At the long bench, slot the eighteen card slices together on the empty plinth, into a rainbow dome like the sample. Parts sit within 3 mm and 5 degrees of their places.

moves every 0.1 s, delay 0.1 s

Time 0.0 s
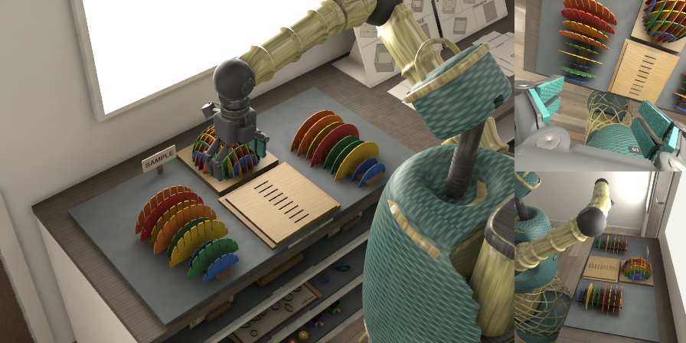C542 R489751536499600500577500563112e576695620

hold
B495500497
B484500489
B474500481
B474500480
B485500488
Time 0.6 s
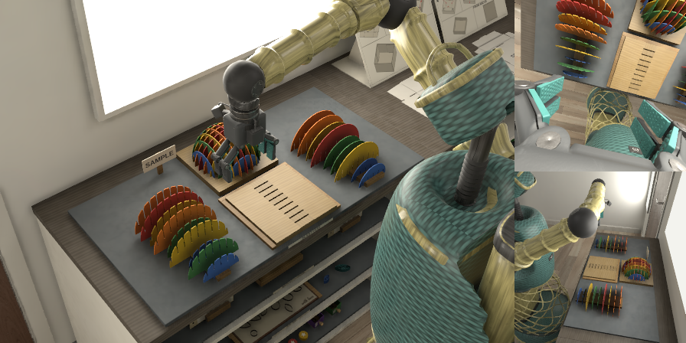C542 R498751534499600500580501560112e587695615

hold
hold
hold
hold
hold
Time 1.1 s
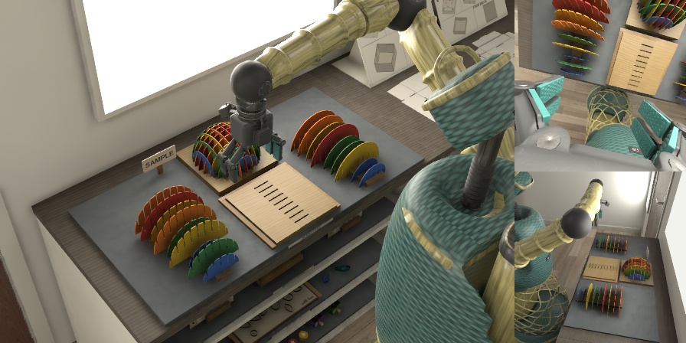C542 R498751534499600500580501559112e589695614

hold
hold
R498503497500505500460
R495508495500510500460
R492513490500517500460
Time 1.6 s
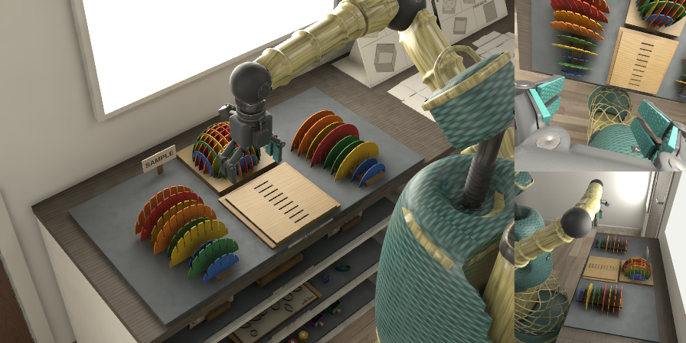C542 R497753533499600500585500553096e588694613

R489517487500524500460
R488520486500527500460
R487521485500528500460
R487521485500528500469
R488521485500528500500
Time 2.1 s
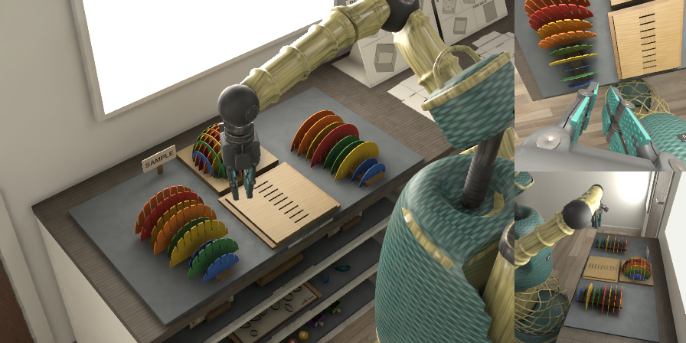C542 R491762527500600500599500512013e582691606

R488521486500528500500
R488520486500528501500
R488521486500529501500e488489476
R488521487500529500500e488490475
R488522487500528500500
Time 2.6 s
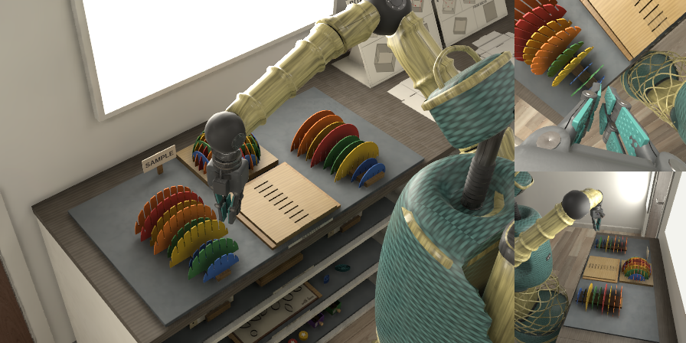C542 R484775518500600500589500455010e574685591

R489523487500527501500
R490522488500526501500
R492521490500522500500
R495518494500513500500
R498514498
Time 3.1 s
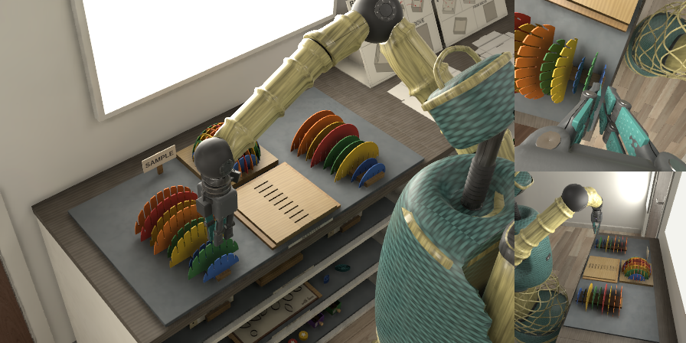C542 R479787513501600500563500423010e567684581

R500507499
hold
hold
hold
R501506500
R501514500e497502499
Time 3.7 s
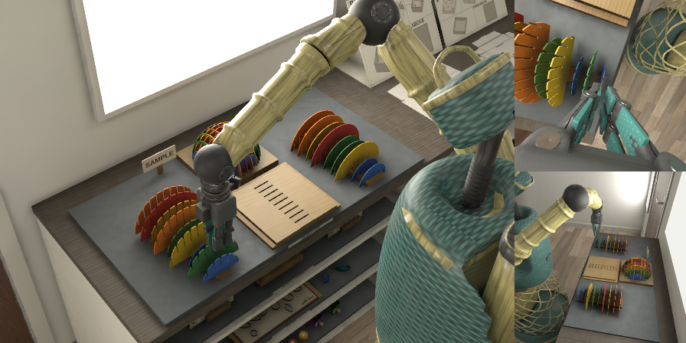C542 R479789513500600500563500423010e566685581

R501523501e494505498
R500527501
R500526500
R500521500
R501517499
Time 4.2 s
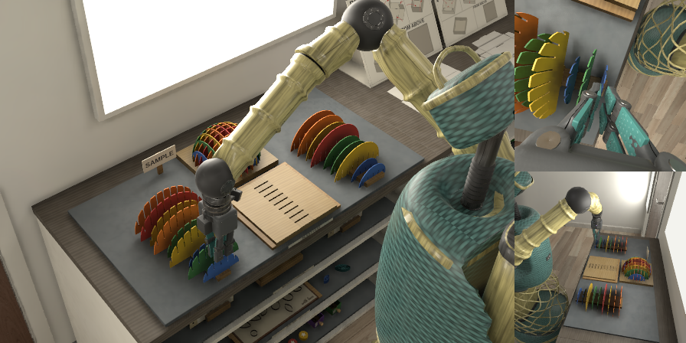C542 R479800513500600500563500423010e562688580

R501513500
R500507500
R500502500
hold
R500499500500500500490
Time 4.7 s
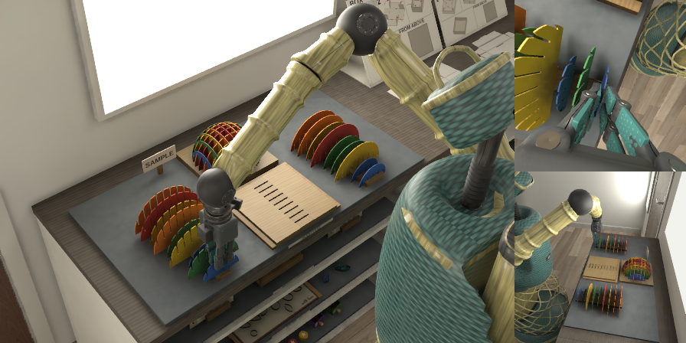C542 R479806513500600500563500423010e560691580

hold
hold
hold
R500499500
R500494500
R501488501
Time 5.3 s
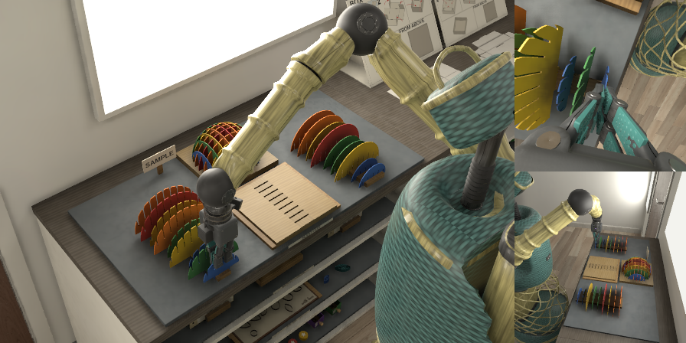C542 R479806513500600500563500423002e560690580

R507485506
R514484511e518487510
R524485520e527484517
R534486528e535484525
R540489534e540486530
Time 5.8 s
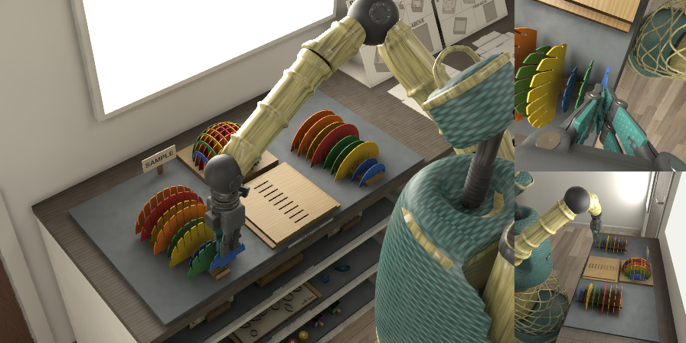C542 R487798519500600500563500423002e572683588

R542492536e542488530
R542495536e542490529
R542497536e543492529
R542499536e543494528
R542500536e545496526
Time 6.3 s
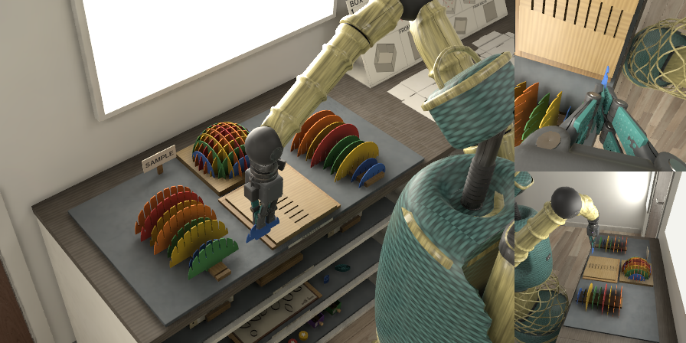C542 R510794538499600500563500423002e596678604

R541500535e546498525
R540501533e544500523
R532503527e535501518
R522506518e523502511
R511509509e508503505
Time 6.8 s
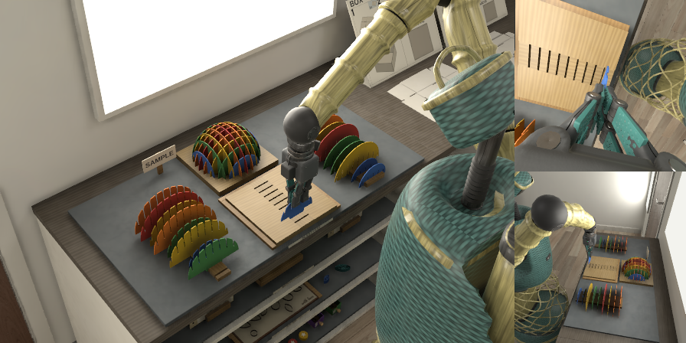C542 R530795555499600500563500423002e617678614

R503510503e498502502
R500507500
hold
hold
hold
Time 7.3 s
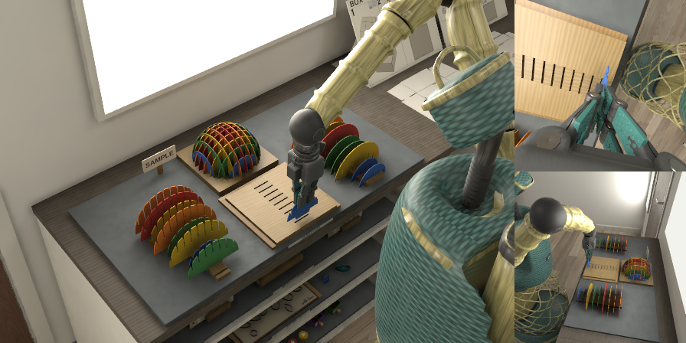C542 R531798556500600500563500423002e616679615

R500501500
R499504500
R499506500
R499506500
R500505499
R500505499
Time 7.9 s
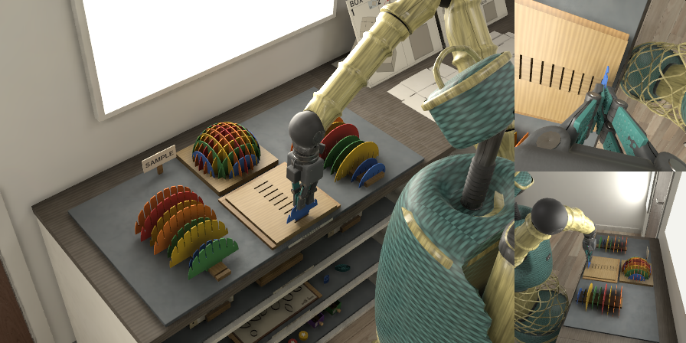C542 R531801557500600500563500423002e615680615

R500505500
R500506500
R500506500
R500505500500500500510
hold
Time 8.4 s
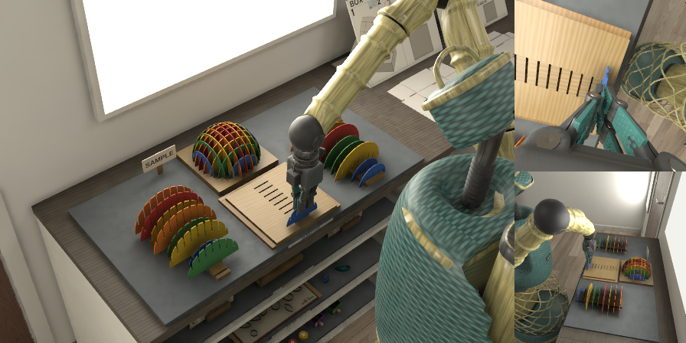C542 R531804556500600500563500423002e613681615

hold
hold
hold
R500500500500500500492
hold
hold
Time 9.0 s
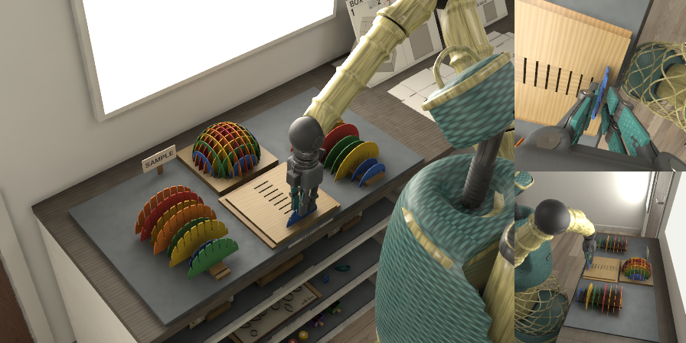C542 R531804557500600500563500423016e612681615

hold
hold
R500494499
R499487499500500500504
R495484496
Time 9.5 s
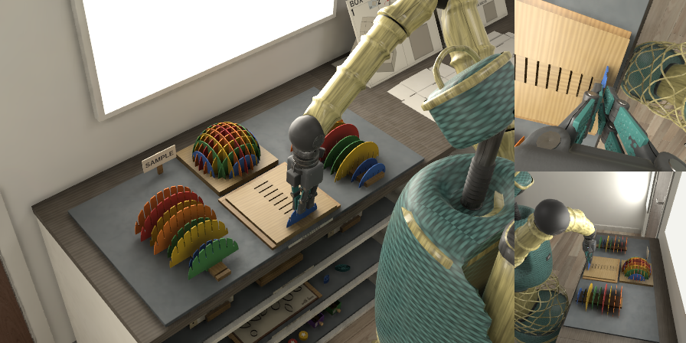C542 R531803556500600500563500423006e613681615

R489485491
R477489483
R466493476
R458496473
R453497475e457504478
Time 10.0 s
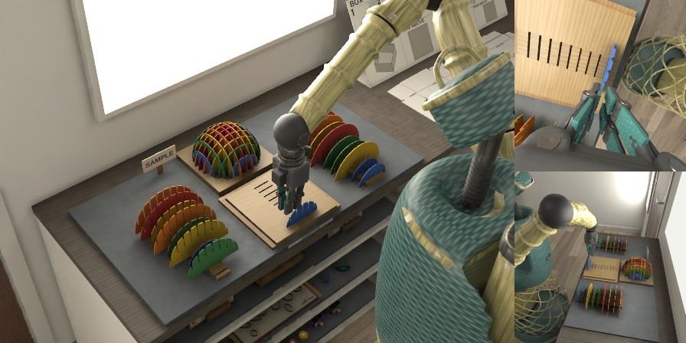C542 R519796548500600500563500423010e606679610

R449498479e458507479
R447499483e459511481
R447500484e460513481
R448500482e461514480
R450500478e462514477
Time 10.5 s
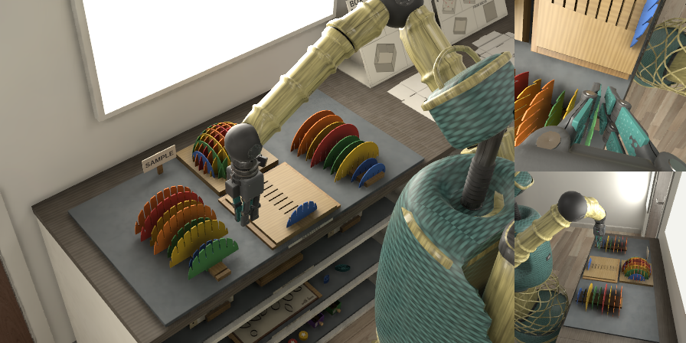C542 R492796538501600500563499423010e583684599

R453501474e463513475
R461502474e468512476
R469503477e475510479
R482506486
R492508495
